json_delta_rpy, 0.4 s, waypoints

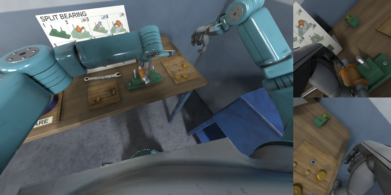R 586 -366 143, 0 0 -100, 100 3 0, 28, tips 16 17 107, 16 76 108, 6 44 74. L 540 -80 96, 0 0 -100, -99 -15 0, 38, tips 16 -10 124, 15 -83 126, 6 -43 71. Base. Camera 156 -14 448, 52 -11 -85, -20 -98 0

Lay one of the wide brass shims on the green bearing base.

{"right": {"position": {"x": -30.9, "y": 20.6, "z": -44.8}, "rotation": {"roll": 0.0, "pitch": 0.2, "yaw": 1.1}, "thumb": {"thumb_x": -0.1, "thumb_y": 0.0, "thumb_z": -0.1}, "index": {"index_x": -0.3, "index_y": 0.1, "index_z": 0.0}, "middle": {"middle_x": 0.0, "middle_y": 0.0, "middle_z": 0.1}}, "left": {"position": {"x": -6.5, "y": 37.9, "z": 45.8}, "rotation": {"roll": 0.0, "pitch": 0.4, "yaw": -2.6}, "grip": 0.41, "thumb": {"thumb_x": 0.1, "thumb_y": 1.5, "thumb_z": 0.0}, "index": {"index_x": 0.0, "index_y": -1.0, "index_z": 0.0}, "middle": {"middle_x": 0.0, "middle_y": -0.4, "middle_z": 2.8}}, "base": {"forward": 0.2, "left": 0.3, "turn_left": 0.0}}
